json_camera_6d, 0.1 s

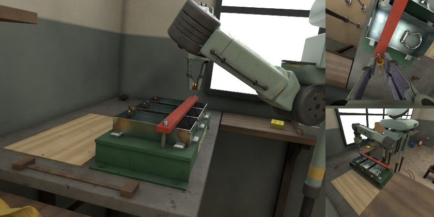R 119 -90 972, -10 97 23, -99 -7 -13, 19. Base. Camera 289, 9 -97 -23
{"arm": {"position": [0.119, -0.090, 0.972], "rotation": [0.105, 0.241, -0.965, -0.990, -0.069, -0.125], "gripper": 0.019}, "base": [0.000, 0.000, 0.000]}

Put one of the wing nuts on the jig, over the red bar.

{"arm": {"position": [0.122, -0.084, 0.970], "rotation": [0.106, 0.240, -0.965, -0.990, -0.067, -0.125], "gripper": 0.009}, "base": [0.000, 0.000, 0.000]}
